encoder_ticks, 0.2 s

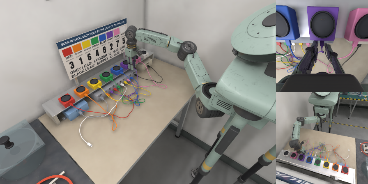R joints 43 112 -87 69 110 -100 27, 819 -66 962, 0 0 -100, 3 -100 0, 25. Torso joints 578. Base. Camera 150 638 1582, 49 -56 -67, -76 -66 -1
2539,3321,1055,2835,3295,909,2352,25,578,0,0,2048

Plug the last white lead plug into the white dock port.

2538,3339,1075,2824,3304,883,2346,26,578,0,0,2048
